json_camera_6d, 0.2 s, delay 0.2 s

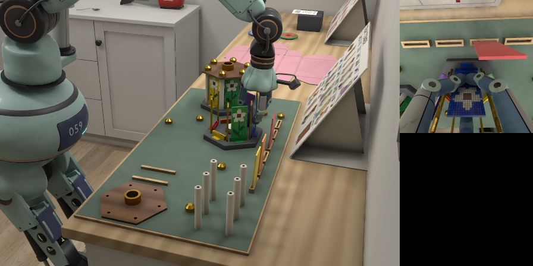R 147 -41 1278, -6 87 49, -77 27 -58, 3, tips 0 -9 146, 7 3 146, -10 6 147. Base. Camera 634, 0 -89 -46
{"arm": {"position": [0.147, -0.041, 1.278], "rotation": [0.640, 0.410, -0.649, -0.766, 0.273, -0.583], "gripper": 0.003, "thumb": [0.000, -0.009, 0.146], "index": [0.007, 0.003, 0.146], "middle": [-0.010, 0.006, 0.147]}, "base": [0.000, 0.000, 0.000]}

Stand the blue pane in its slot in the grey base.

{"arm": {"position": [0.146, -0.041, 1.278], "rotation": [0.640, 0.410, -0.650, -0.766, 0.273, -0.582], "gripper": 0.013, "thumb": [0.000, -0.014, 0.146], "index": [0.013, 0.006, 0.146], "middle": [-0.014, 0.008, 0.147]}, "base": [0.000, 0.000, 0.000]}
